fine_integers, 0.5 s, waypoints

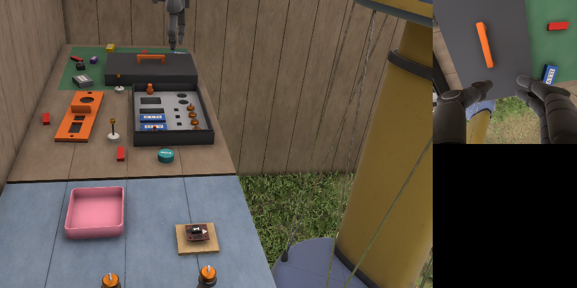R 349 -738 919, 0 1 -100, -60 -80 -1, 47, tips 0 -36 177, 15 34 178, -15 34 178. Base. Camera 1038 614 1412, -48 -71 -52, -85 52 7
34885,-73801,91913,-29736,9883,92,4692,0,-3555,17695,1517,3366,17835,-1517,3408,17807,0,0,0

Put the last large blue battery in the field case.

27751,-84429,89358,-29779,10000,113,4614,0,-3569,17693,1517,3312,17832,-1517,3370,17802,-2,-1,-1
